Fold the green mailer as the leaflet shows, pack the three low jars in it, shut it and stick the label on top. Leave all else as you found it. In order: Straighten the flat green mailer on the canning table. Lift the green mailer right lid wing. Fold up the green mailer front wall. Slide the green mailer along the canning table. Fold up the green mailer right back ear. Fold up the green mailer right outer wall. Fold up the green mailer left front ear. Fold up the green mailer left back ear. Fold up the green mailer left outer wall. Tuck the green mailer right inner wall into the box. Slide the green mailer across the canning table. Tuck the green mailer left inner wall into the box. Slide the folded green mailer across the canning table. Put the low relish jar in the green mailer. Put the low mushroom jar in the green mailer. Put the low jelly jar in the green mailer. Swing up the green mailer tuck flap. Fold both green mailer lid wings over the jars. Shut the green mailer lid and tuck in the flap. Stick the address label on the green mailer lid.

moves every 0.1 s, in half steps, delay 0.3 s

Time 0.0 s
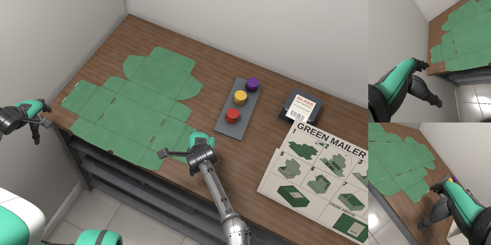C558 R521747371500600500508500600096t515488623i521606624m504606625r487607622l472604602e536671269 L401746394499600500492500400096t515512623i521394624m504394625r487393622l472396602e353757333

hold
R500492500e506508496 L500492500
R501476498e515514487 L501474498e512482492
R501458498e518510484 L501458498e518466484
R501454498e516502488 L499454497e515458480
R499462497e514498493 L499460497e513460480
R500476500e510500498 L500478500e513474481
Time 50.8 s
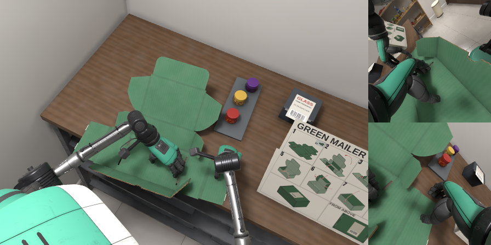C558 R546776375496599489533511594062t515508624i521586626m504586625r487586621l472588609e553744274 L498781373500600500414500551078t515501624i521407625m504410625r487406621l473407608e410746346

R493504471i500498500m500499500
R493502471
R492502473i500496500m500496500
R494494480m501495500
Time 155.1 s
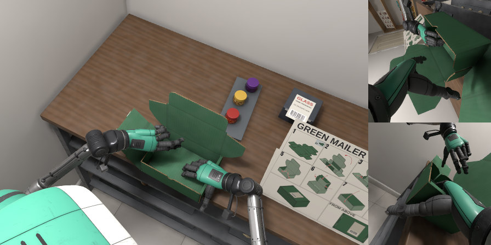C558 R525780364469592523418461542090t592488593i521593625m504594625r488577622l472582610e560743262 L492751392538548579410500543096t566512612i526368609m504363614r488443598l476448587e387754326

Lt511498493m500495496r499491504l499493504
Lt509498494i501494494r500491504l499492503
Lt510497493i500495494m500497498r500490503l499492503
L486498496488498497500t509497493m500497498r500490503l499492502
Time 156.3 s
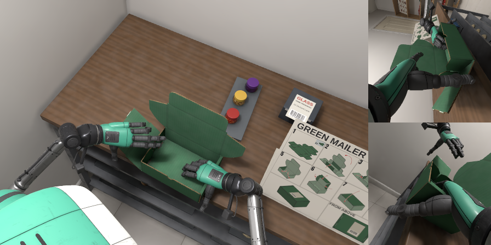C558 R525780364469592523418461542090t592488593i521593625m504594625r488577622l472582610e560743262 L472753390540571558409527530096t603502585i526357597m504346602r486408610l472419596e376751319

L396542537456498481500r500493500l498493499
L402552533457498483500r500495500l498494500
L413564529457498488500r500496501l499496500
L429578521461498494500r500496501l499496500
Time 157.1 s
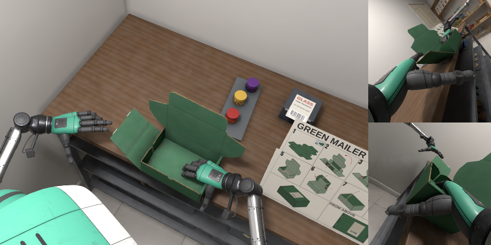C558 R525780364469592523418461542090t592488593i521593625m504594625r488577622l472582610e560743262 L433775398557581511418558499096t607500580i526357597m504346602r485389610l468401595e370748316

Lr500496500l499496500
Lr500496500l499496499
L512500497r500496499l499496499
L532502488r500496499l499496498
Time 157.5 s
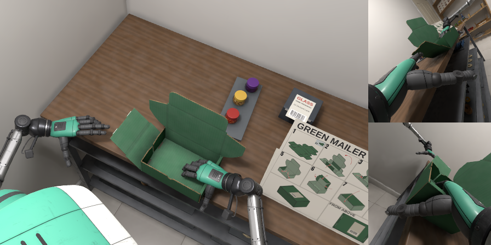C558 R525780364469592523418461542090t592488593i521593625m504594625r488577622l472582610e560743262 L430783398556583504417556494096t607500580i526357597m504346602r485382610l467395595e372749318

L546502481r499496499l499496499
L550500476r499496500l499496499
L547492477498502499500r500496499l499497499
L543482482499506497500r500496499l499496498
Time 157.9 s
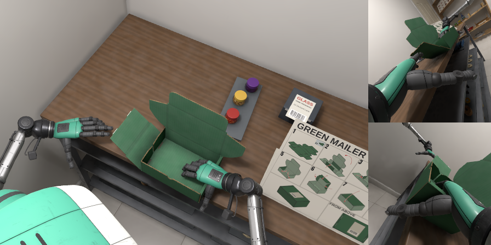C558 R525780364469592523418461542090t592488593i521593625m504594625r488577622l472582610e560743262 L436783396556583504417556494096t607500580i526357597m504346602r484377609l465389593e373750316

L539472486501508498500r500496499l499496497
L535466489501510498500r500496499l499496497e499494513
L533462490499512497500r500496498l499497498e499494517
L535464489500512496500r499496498l499497498e503498517
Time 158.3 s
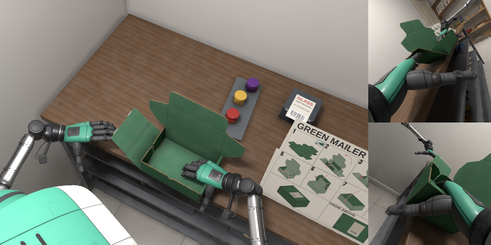C558 R525780364469592523418461542090t592488593i521593625m504594625r488577622l472582610e560743262 L444781392557582502418557496096t607500580i526357597m504346602r484373608l464385591e374751315

L538470488499510497500r499496498
L543474486499512497500r500497498l499497498
L544478484500512500500r500497498l499497498
L547482483500512500500r500497498l499497498
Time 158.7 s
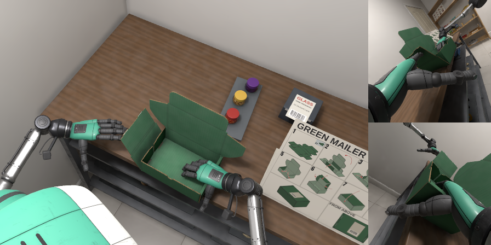C558 R525780364469592523418461542090t592488593i521593625m504594625r488577622l472582610e560743262 L452772389558581497419558504096t607500580i526357597m504346602r483366605l463380588e374750319

L546488485500512500500
L543496486499512502500r500498499l499498497
L542504490500514504500m501500501r500498499l499497496
L541512492500516504500m501501501r500498499
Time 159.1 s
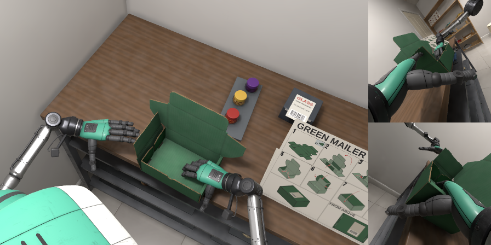C558 R525780364469592523418461542090t592488593i521593625m504594625r488577622l472582610e560743262 L462768385558581492420558511096t607500580i526357597m504346602r483363603l462377586e378751323

L538518493502516505500m502502502r500497498l499498497
L536522492501516507500m501500500l500500499
L538524493501514507500m501502502r500497498
L540522494502510505500m502503504r499497498l499498498
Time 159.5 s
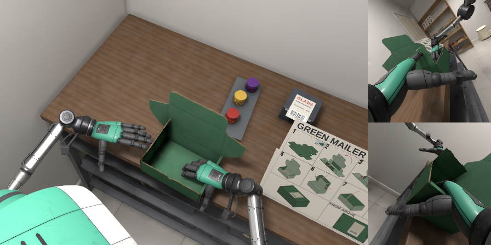C558 R525780364469592523418461542090t592488593i521593625m504594625r488577622l472582610e560743262 L470770383554583486420556520096t607500580i526357597m504345600r483360601l461375583e383751328

L542516494503506503500r499497497
L544514495501504503500m501504503l499498498
L545510496501504503500m499501501l501501502
L545510498m497500499
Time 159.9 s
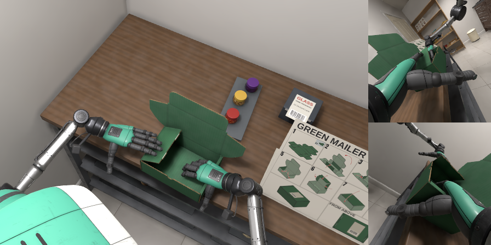C558 R525780364469592523418461542090t592488593i521593625m504594625r488577622l472582610e560743262 L476774381551584482420554527096t607500580i526357597m505346601r482356599l461375583e387751331

L545510498500500504500m496500499l500500499
L540512498500500504500i501500501m496501501l500500499
L535514496i501501502m500500501l500501501
L529516493503500503500i501503503m502500500r501501502
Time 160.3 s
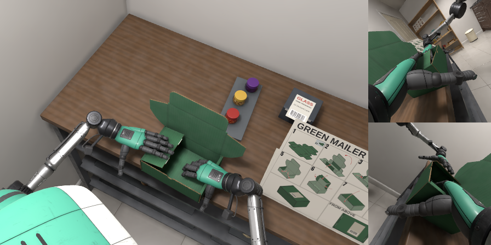C558 R525780364469592523418461542090t592488593i521593625m504594625r488577622l472582610e560743262 L485776380549585482420553529096t607500580i526356596m504347601r482355597l462376584e394752333

L523518493i501501500
L516518494500500504500i500498497m501500500r500501501
L511516496i499498498r500500499l499502502
Li499500500r500500499l498503503
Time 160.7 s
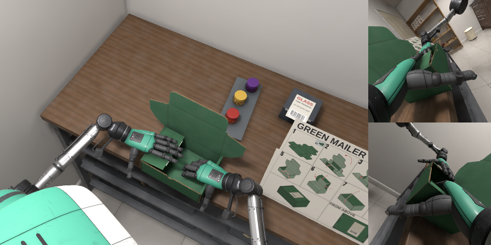C558 R525780364469592523418461542090t592488593i521593625m504594625r488577622l472582610e560743262 L493779378548586483419551530096t607500580i528358598m504347602r483355598l461376584e399753334

Ll497504504
Li500501501
hold
Ll499501500
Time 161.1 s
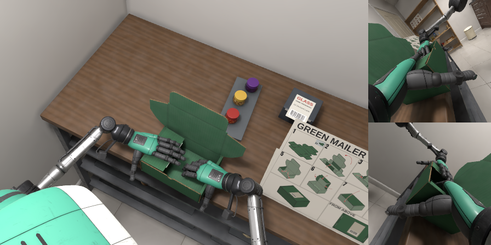C558 R525780364469592523418461542090t592488593i521593625m504594625r488577622l472582610e560743262 L494781378547587483418550530096t607500580i527356596m504347602r483355597l460378586e400753334

Ll500499499
Ll504501503
Ll506502504
hold
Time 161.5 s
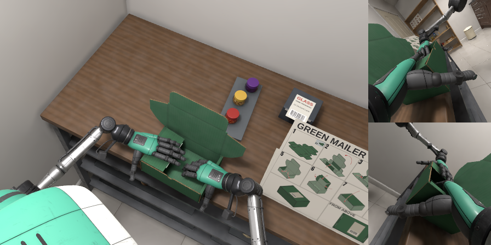C558 R525780364469592523418461542090t592488593i521593625m504594625r488577622l472582610e560743262 L494781378546587483418550530096t607500580i527356596m504347602r483355597l459378586e400753334

hold
hold
hold
hold
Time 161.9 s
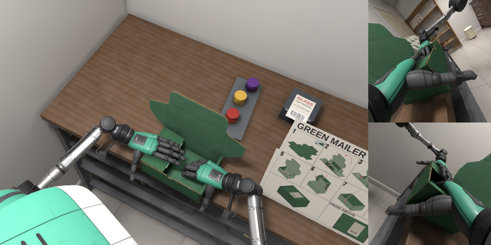C558 R525780364469592523418461542090t592488593i521593625m504594625r488577622l472582610e560743262 L494781378546587483418550529096t607500580i527356596m504347602r483355597l464379588e400753334

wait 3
Lr501509509l502505505
Lr502510510l503506506
Lr503510509
Lr501511508
Lr498512508l501502502
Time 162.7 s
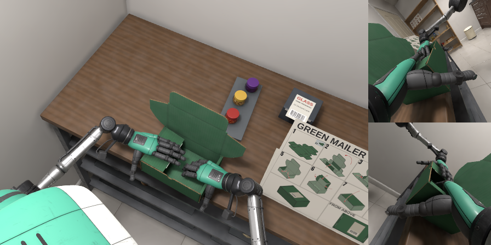C558 R525780364469592523418461542090t592488593i521593625m504594625r488577622l472582610e560743262 L494781378546587482418550529096t607500580i527356596m504347602r483357599l465380589e400753334

Lr493513507
Lr495513507
Lr497513506l501502502
L501502503r498513505
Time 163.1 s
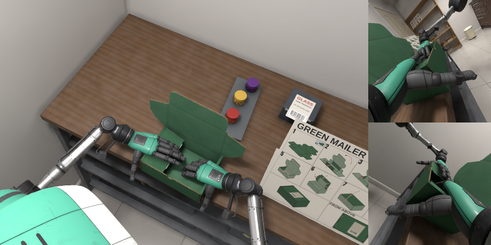C558 R525780364469592523418461542090t592488593i521593625m504594625r488577622l472582610e560743262 L494781378546587482418550530096t607500580i527356596m504347602r484373612l467384594e400753334

Lr498513504
Lr499513504
Lr500513503
Lr501513503
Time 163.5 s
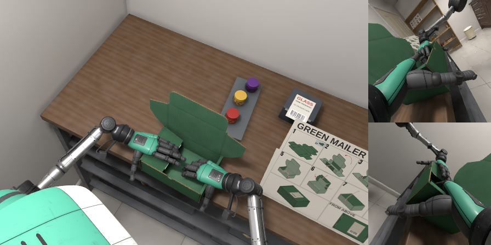C558 R525780364469592523418461542090t592488593i521593625m504594625r488577622l472582610e560743262 L494781378546587482418549530096t607500580i527356596m504347602r479389619l467387596e400753334

Lr507509502l503505504
Lr507513502l503506504
Lr504513502l500509507
Lr499514501l499510506
